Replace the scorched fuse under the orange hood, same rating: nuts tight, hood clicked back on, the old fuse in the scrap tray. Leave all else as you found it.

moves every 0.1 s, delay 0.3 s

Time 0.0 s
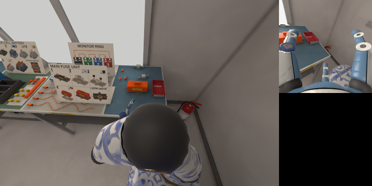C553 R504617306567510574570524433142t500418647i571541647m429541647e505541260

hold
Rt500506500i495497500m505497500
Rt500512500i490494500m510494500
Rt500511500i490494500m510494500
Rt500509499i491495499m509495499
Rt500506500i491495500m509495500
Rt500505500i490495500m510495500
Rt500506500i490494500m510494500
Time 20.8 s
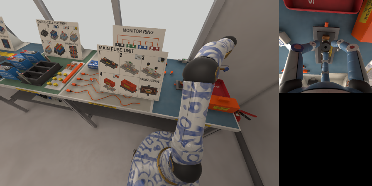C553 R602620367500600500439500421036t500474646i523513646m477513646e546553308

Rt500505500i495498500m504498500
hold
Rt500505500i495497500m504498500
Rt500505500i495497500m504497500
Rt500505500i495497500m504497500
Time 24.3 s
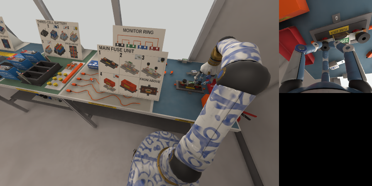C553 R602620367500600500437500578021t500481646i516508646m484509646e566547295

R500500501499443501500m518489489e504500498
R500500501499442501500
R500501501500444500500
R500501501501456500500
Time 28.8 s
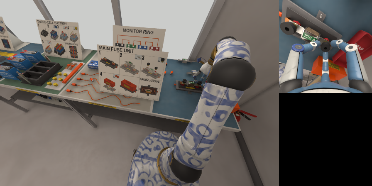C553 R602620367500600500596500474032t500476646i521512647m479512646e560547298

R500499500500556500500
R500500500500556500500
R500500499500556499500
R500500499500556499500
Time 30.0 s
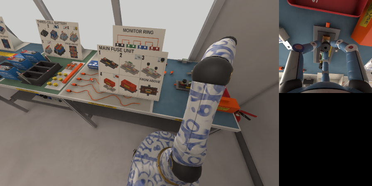C553 R602620367500600500446500416032t500476646i521512647m479512646e551550304

Rt500504500i495497500m504498500
Rt500504500i495498500m504498500
Rt500501500i498500499m501500500
Rt500504498i494497496m506497497
Rt500508496i489493493m511494494
R500500500500496500500t500510495i486492492m514492492
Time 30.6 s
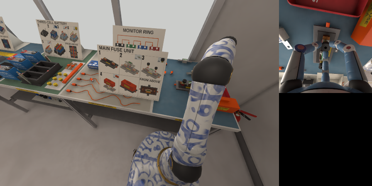C553 R602620367500600500446500416024t500480647i517510648m483510647e551550304

R500500500500476500500i486492493
R500499500500455500500
R500499500499445501500m513494494
R500499500499444501500
R500499500500444501500
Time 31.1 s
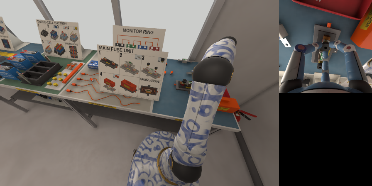C553 R602621367500600500460500408021t500482646i516510646m484509646e552549303

R500499500500443500500
R500499500500443500500
R500500500500443501500
R500500500500443501500i488491493m514494493
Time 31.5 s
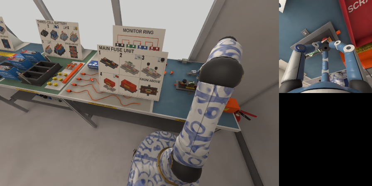C553 R602621367500600500542500409021t500482645i516510646m483509646e556548301

R500499501499443501500
R500499501499444500500
R500500501500443501500
R500500501500443501500i489491494m515496493
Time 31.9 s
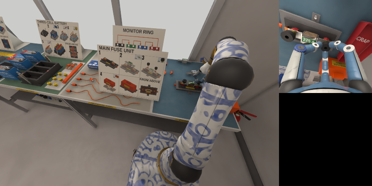C553 R602620367500600500596500473021t500482645i516510646m483509646e559547298

R500500501500443501500
R499500501500443501500
R499500501499444500500
R499500501499443500500
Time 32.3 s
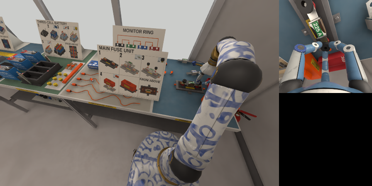C553 R602620367500600500583500555021t500481646i516509646m483508646e562547297

R499500501500443501500
R499500501500443501500
R499500501499443501500
R499500501499444500500
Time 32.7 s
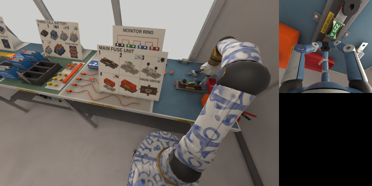C553 R602620367501600500513500599021t500481646i516509646m484509646e565547295

R499500500500444500500
R499500500500443501500
R499500500499443501500
R499500500499443500500
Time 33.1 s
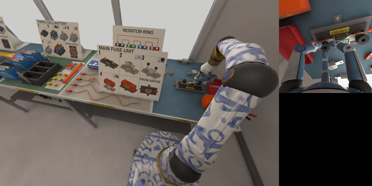C553 R602620367500600500433500574021t500480646i517508646m484509645e569547293

R499500501500443500500
R500500501500443501500
R500500500500444501500t500510496i486493494m512496495
R500500500500443500500e512503495
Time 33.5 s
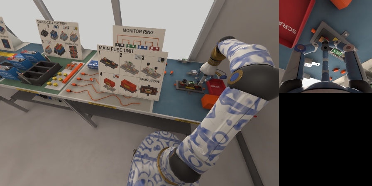C553 R602620367500600500400500498021t500480646i517508646m485509645e572548292

R499500500500447500500
R500500501500467501500
Ri486492493m512494494
hold
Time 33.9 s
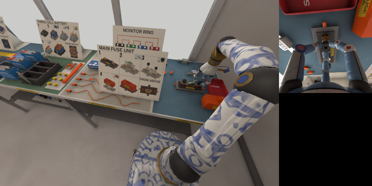C553 R602620367500600500437500422021t500482646i518509646m485510646e576549290

hold
Rt500504498i493496497m506496497
R499500500500502500500t500501500i499500500m501500500
R499500500500507500500t500499500i501500500m499501500
R500500500500515500500t500499500i501501500m499501500
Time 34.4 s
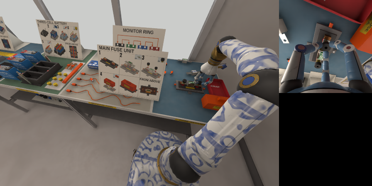C553 R602620367500600500462500408021t500482645i517509647m485510646e578549289

R500501500500532499500t500498500i501501500m498501500
R500500500500548499500t500498500i501502500m497501500
R500500500500555500500t500498500
R501500500501556500500
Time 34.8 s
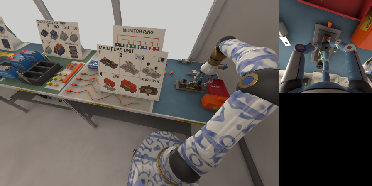C553 R602620367500600500452500412025t500480646i520510647m484511646e578549290

R501499499501556499500t500499500m498501500
R500499499500556499500t500498500m498500500
R500500500500555500500
R500500500500555500500
